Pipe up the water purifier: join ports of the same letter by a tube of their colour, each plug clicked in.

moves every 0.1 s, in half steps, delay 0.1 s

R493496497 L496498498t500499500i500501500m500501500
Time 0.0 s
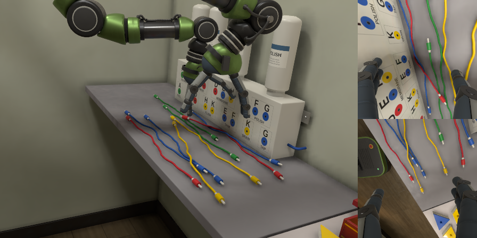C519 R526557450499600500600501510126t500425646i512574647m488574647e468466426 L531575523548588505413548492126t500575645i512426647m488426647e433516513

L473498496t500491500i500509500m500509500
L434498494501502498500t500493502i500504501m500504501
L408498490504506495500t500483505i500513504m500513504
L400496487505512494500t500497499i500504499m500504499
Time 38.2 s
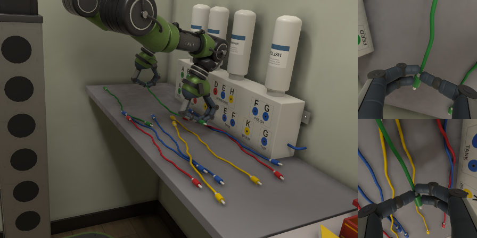C519 R524589512523597496592480535003t500488628i512504631m488512631e470506459 L473589610510598518413517455003t500513628i512496631m488488630e418506556

R502470490502490490500 L504470491503514493500
R506442483507480479500 L508442482506526487500
R506422477510472474500 L513422473508536484500
R505420474511468472500t500505498i500494496m500494497 L513418466508540484500
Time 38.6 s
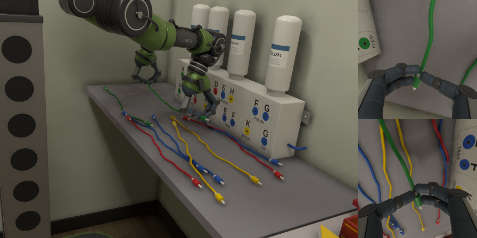C519 R525583510530596500588473540003t500488628i512504631m488512631e468507456 L474584608515597519410522463003t500513628i512496631m488488630e416507553

R505428474508468477500t500504498m500495497 L517426464504542486500
R506442477507468481500t500506497m500494496 L521440464502542490500
R507460481502466490500t500505498m500494497 L526458463503542495500
R505474485500466496500t500504498m500495497 L528474462500544500500
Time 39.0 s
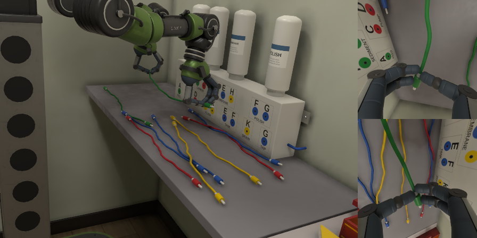C519 R526573507540591510576461552003t500488628i512504631m488512631e459506447 L477573603526595517406529483003t500513628i512496631m488488630e408507548

R504484486498466499500 L530486459500544504500
R501490487496466500500 L532492455501544507500
R499492488493466501500 L535496452502546510500
R496494489493464501500 L537496449502546510500
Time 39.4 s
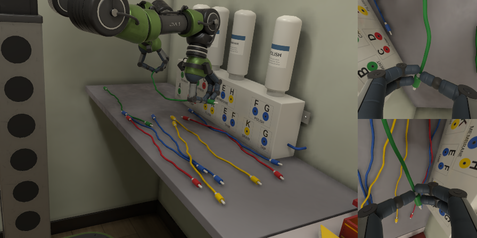C519 R527569505538591518564460566003t500488628i512504631m488512631e457506445 L482570597528595511404527507003t500513628i512496631m488488630e408507548

R494494493493464501500 L540498448502546510500
R494496495493466501500 L540500446502544510500
R492494498493466501500 L543500445504544511500
R488494501493466501500 L547498442505544509500
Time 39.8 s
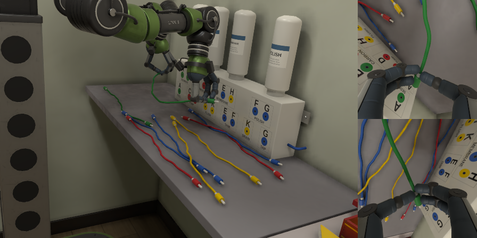C519 R526568504533592522547464580003t500488628i512504631m488512631e456506444 L490569587524597505409520535003t500513628i512496631m488488630e411507550

R486494502491466500500 L546498440507544510500
R485496504491466500500 L546498438508544510500
R482496505489466499500 L549498437510544511500
R481496509491466500500 L550498435510544511500
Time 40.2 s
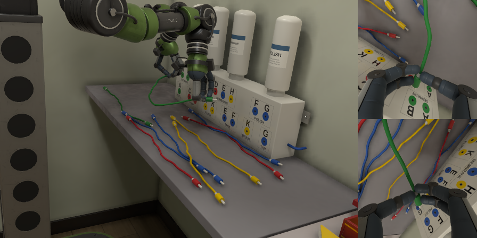C519 R524568504528593523531468590003t500488628i512504631m488512631e456506444 L498569577518598503419513558003t500513628i512496631m488488630e416507551

R482496509493470501500 L547498440510540511500
R483496508496474500500 L540500448510534511500
R486496507498480499500 L530500459509524509500
R489496504499486497500 L522498472506516505500
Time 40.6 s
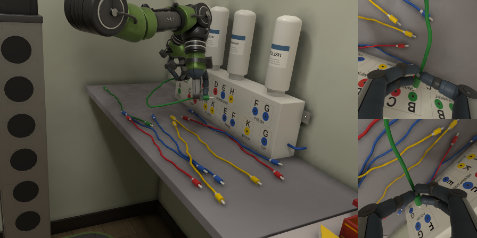C519 R522567506524594524515472595003t500488628i512504631m488512631e456506443 L506569568512599506434504575003t500512628i512496631m488488630e423506550

L512498484504510502500
R496498500500496500500
hold
hold
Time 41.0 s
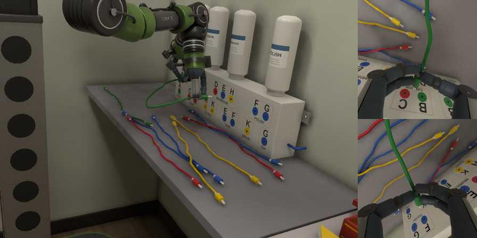C519 R521567506524594525510472596003t500488628i512504631m488512631e456506442 L508569565511599508438501578003t500512628i512496631m488488630e426506549

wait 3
L496500500
L495500502
hold
hold
